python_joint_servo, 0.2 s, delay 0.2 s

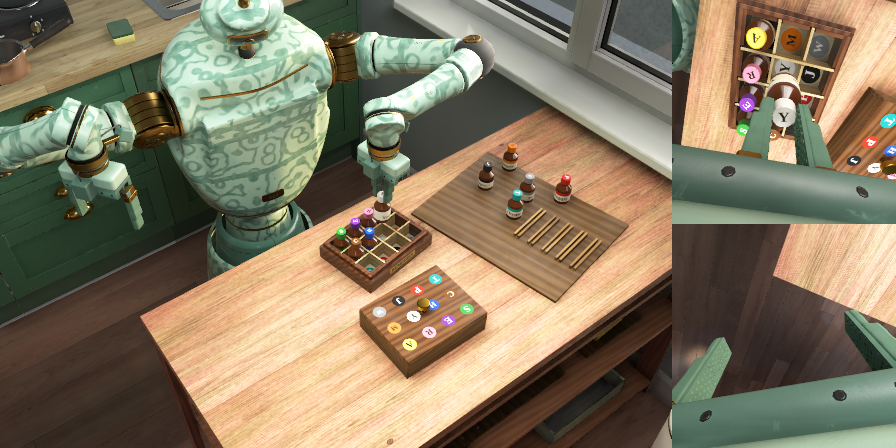R joints 163 78 -113 115 -132 160 -161, 362 -392 329, -1 1 -100, 74 67 0, 110. L joints 118 44 -95 124 136 -107 39, 421 162 168, -1 0 -100, 96 28 -1, 21. Torso joints 223. Base. Camera 1412 -433 1237, -64 31 -71, 47 88 -4
right.servo_j([2.850, 1.357, -1.965, 2.009, -2.311, 2.797, -2.808])
right.gripper.move(0.110)
left.servo_j([2.058, 0.774, -1.661, 2.162, 2.378, -1.873, 0.687])
left.gripper.move(0.021)
torso.move(0.223)
base.move(0.000, 0.000, 0.000)

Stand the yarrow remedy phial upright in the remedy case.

right.servo_j([2.849, 1.356, -1.965, 2.009, -2.310, 2.796, -2.807])
left.servo_j([2.037, 0.775, -1.665, 2.166, 2.348, -1.862, 0.685])
left.gripper.move(0.012)
